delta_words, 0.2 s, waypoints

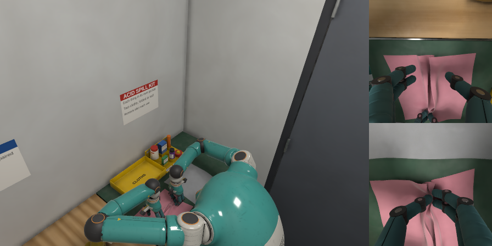R -12 1094 852, 0 100 -1, 77 -1 -63, 0, tips 0 -5 143, 12 11 145, -12 11 145. L -121 1055 717, -1 100 -1, -77 0 64, 58, tips 0 38 145, 12 -37 147, -12 -37 147. Base. Camera 1117, 2 55 84, 100 -3 0

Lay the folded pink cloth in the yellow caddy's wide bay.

R right 1 down 1 ccw 1t500507497i500494497m500494497 L right 2 down 6 away 2 tipaway 0 open 1t500500500i500500500m500500500 B500500500
